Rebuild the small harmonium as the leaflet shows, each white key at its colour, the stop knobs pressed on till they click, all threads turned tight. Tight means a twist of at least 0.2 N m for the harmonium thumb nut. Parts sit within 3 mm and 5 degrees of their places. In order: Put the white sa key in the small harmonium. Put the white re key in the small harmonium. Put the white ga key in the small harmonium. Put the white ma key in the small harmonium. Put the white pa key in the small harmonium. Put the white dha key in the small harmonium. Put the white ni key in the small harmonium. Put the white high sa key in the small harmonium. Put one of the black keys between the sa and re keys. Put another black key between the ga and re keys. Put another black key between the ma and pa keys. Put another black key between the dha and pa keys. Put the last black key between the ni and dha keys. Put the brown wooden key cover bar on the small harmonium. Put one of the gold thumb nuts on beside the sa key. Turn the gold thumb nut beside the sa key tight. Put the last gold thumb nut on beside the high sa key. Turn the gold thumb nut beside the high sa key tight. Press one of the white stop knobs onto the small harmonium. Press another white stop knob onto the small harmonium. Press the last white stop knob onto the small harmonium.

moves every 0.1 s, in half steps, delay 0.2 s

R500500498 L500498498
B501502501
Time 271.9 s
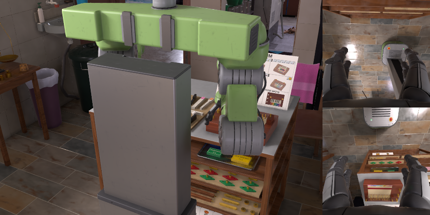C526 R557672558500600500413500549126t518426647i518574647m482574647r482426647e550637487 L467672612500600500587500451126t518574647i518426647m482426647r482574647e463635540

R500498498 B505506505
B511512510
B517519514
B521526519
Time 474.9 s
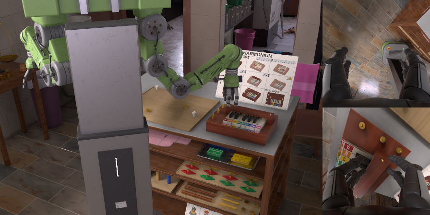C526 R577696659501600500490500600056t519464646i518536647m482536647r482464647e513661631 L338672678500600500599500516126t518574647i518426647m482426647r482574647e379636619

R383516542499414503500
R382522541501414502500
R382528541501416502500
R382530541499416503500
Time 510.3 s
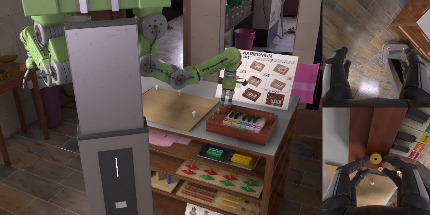C526 R576701663493600501475499403032t519476647i518524646m482524646r482476647e511650632 L338671678500600500599500516126t518574647i518426647m482426647r482574647e378636619

R499496498t500506500i500496500m500495500r500505500
Rt500506500i500496500r500505500
R499498498500502500500i500496500m500495500r500505500
Rt500501499i500496500m500495500r500505500
Rt500500499i500496500m500495500r500505500
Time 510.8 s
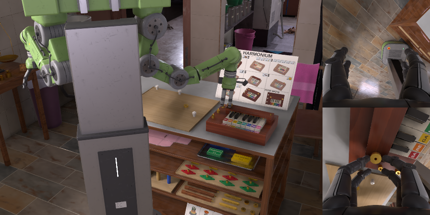C526 R576701663493600501475499403025t519480647i518521646m482520647r482480647e511650632 L338671678500600500599500516126t518574647i518426647m482426647r482574647e378636619

R501498497502502499500i500501500m500495500r500505500
Ri500501500m500495500r500505500
R499498498500502500500m500495500r500505500
Rm500495500r500505500
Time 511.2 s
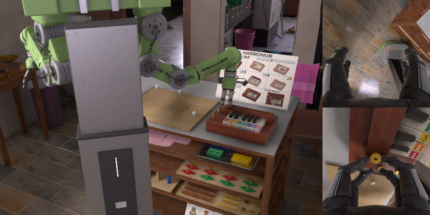C526 R577701663493600502474500403023t519480647i518519647m482514647r482486647e511650632 L338671678500600500599500516126t518574647i518426647m482426647r482574647e378636619

Rm500495500r500505500
R499498498500502500500m500495500r500505500
Ri500499500m500499500r500501500
Rt500512496i500484495m500486493r500514493
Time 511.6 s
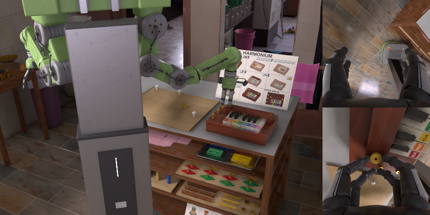C526 R577701663493600501473500404024t519480647i518520647m482509647r482491647e511650632 L338671678500600500599500516126t518574647i518426647m482426647r482574647e378636619

R499500498500502500500t500522491i500470486m500473483r500528483
Rt500528486i500462478m500465474r500536474
Rm500466476r500534475
R499498498502502499500t500528486i500463478m500466476r500535475
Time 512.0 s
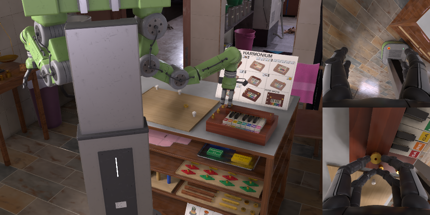C526 R577701664493600501472499404020t519482646i518517646m482505645r482495646e511650632 L338671678500600500599500516126t518574647i518426647m482426647r482574647e378636619

Rt500527486
R499498498500506500500
R500498500500524500500
R502498504500550500500
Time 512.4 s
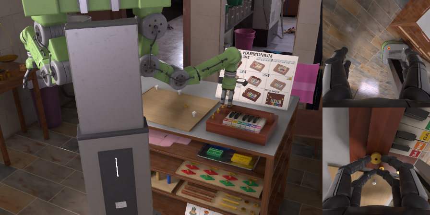C526 R577701664494600502471500404018t519483646i518517646m482505645r482496645e511650632 L338671678500600500599500516126t518574647i518426647m482426647r482574647e378636619

R505498506500580500500e503508501
R509498509500604500500e503510501
R512498507500614500500
R513498505500616500500
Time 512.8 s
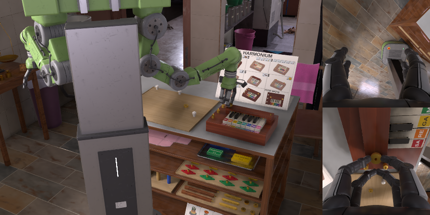C526 R577701665494600503447500415018t519483646i518517646m482505645r482496645e511651632 L338671678500600500599500516126t518574647i518426647m482426647r482574647e378636619

R515498499500616500500
R516498497502616499500
R514498493500618500500
R514498491500614500500
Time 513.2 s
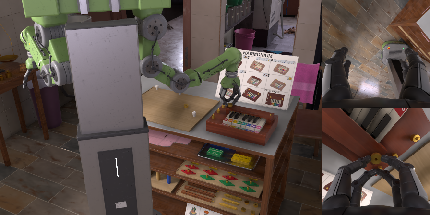C526 R580701667498600506402500482018t519483646i518517646m482505645r482496645e512655632 L338671678500600500599500516126t518574647i518426647m482426647r482574647e378636619

R511498490500592500500
R506498490500566500500
R504498494499536498500
hold
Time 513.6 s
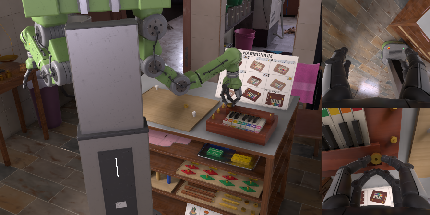C526 R584701666504600505425500566018t519483646i518517646m482505645r482496645e513657633 L338671678500600500599500516126t518574647i518426647m482426647r482574647e378636619

R498498496500502500500
hold
R498498496500502500500
R500498496500520500500
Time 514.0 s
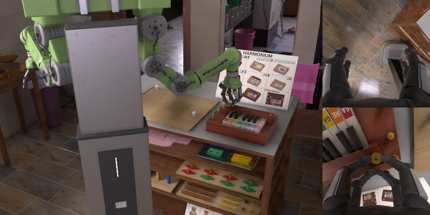C526 R584701665506600504436500577018t519483646i518517646m482505645r482496645e512658633 L338672678500600500599500516126t518574647i518426647m482426647r482574647e378636619

R503498492500544500500
R503498488500574500500
R504498485500592500500
R502498486500582500500
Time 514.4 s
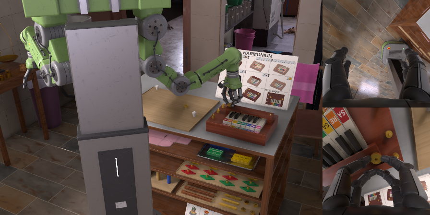C526 R585701665506600504449500586018t519483646i518517646m482505645r482496645e513658633 L338671678500600500599500516126t518574647i518426647m482426647r482574647e378636619

R499498489500560500500
R498498492500534500500
hold
hold
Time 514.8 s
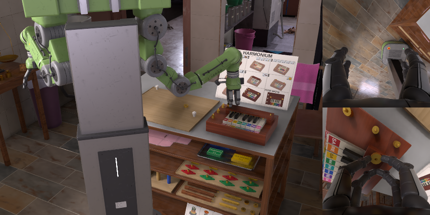C526 R585701662507600500500500600018t519483646i518517646m482505645r482496645e513659633 L338671678500600500599500516126t518574647i518426647m482426647r482574647e378636619

R499498494500518500500
R498498492500542500500
R497498488500566500500
R493498486500584500500
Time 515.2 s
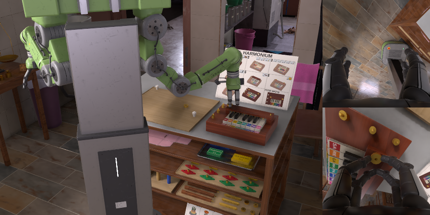C526 R585701662507600499511500599018t519483646i518517646m482505645r482496645e513660633 L338671678500600500599500516126t518574647i518426647m482426647r482574647e378636619

R491498486500594500500
R490498487500592500500
R491498491500576500500
R492498493500556500500
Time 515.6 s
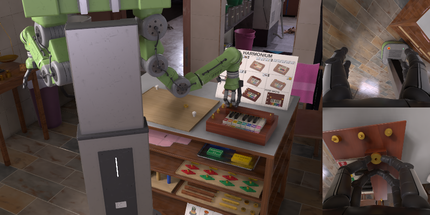C526 R584701659505600495567500575018t519483646i518517646m482505645r482496645e513661633 L338671678500600500599500516126t518574647i518426647m482426647r482574647e378636619

R496498495500530500500
R498498496
hold
hold
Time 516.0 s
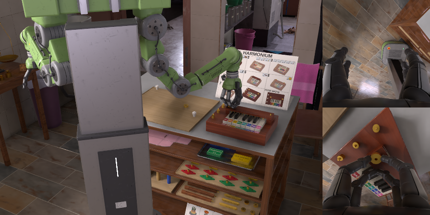C526 R583701658503600494591500541018t519483646i518517646m482505645r482496645e513661633 L338672678500600500599500516126t518574647i518426647m482426647r482574647e378636619

Rt500514495i500479492m500481490r500519490
Rt500501500i500499500m500499500r500501500
R499498498500498500500t500499500i500501500m500501500r500499500
R499498498500494500500t500499500i500501500m500501500r500499500
R502498499500478500500t500499499i500501499m500501499r500499499
R504498500500456500500t500498499i500502499m500502499r500498499
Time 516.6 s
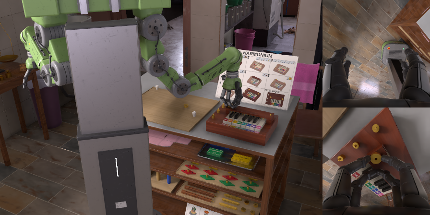C526 R583701658503600493591500541022t519481647i518519646m482507646r482494646e513661633 L338672678500600500599500516126t518574647i518426647m482426647r482574647e378636619

R506498504500426500500t500492500i500507500m500512500r500489500
R508496507500406500500i500507501m500515501r500484501
R507496510500396500500t500496501
R505498511500394500500t500501501i500501501m500508501
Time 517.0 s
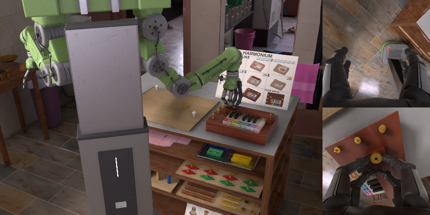C526 R584701659505600494574500568028t519478646i518522646m482510645r482491645e513661633 L338671678500600500599500516126t518574647i518426647m482426647r482574647e378636619

R502498513502394499500t500503500i500498500
R500498513502396499500
R497498512500396500500r500499500
R494498512500394500500
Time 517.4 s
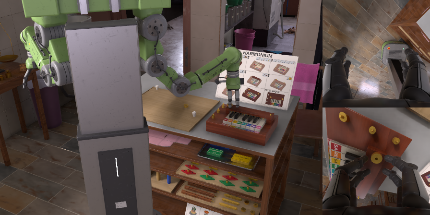C526 R585700662507600500505500600035t519475647i518526647m482523646r482477647e513660633 L338671678500600500599500516126t518574647i518426647m482426647r482574647e378636619

R490500511500394500500
R489498510500394500500
R486498507500394500500
R486498502500396500500
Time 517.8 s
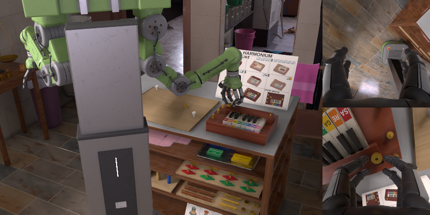C526 R584701665505600505433500574033t519476646i518525647m482523646r482476647e513658633 L338671678500600500599500516126t518574647i518426647m482426647r482574647e378636619

R485500501500396500500
R484500499500398500500
R488500497500416500500
R491500495500438500500
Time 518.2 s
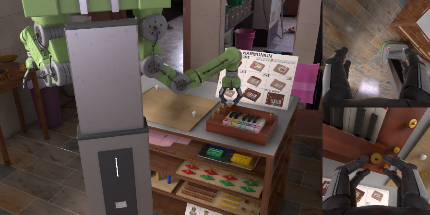C526 R581701666500600507400500506033t519476646i518525647m482524647r482476647e512656632 L338671678500600500599500516126t518574647i518426647m482426647r482574647e378636619

R496500495500466500500
hold
hold
hold
